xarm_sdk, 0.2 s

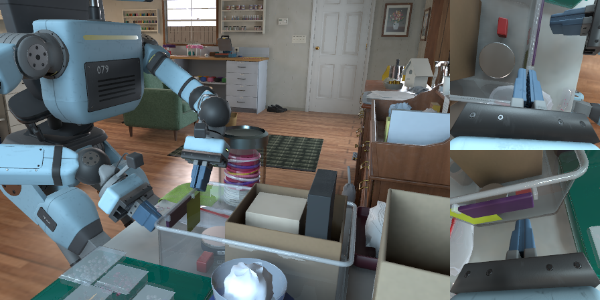R 536 -454 84, 82 0 -57, 0 -100 0, 0. L 586 -340 128, 1 -56 -83, -100 -1 0, 3. Camera 910 -1036 443, -34 89 -29, 93 36 1
right.set_servo_cartesian([535.6, -453.5, 84.1, -179.7, -55.2, -0.2])
right.set_gripper_position(0)
left.set_servo_cartesian([585.9, -340.2, 128.3, -179.9, -33.9, -89.6])
left.set_gripper_position(25)

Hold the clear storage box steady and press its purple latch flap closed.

right.set_servo_cartesian([534.6, -454.0, 84.1, -179.7, -55.1, -0.3])
right.set_gripper_position(362)
left.set_servo_cartesian([585.0, -340.6, 128.3, -179.8, -33.9, -90.2])
left.set_gripper_position(386)
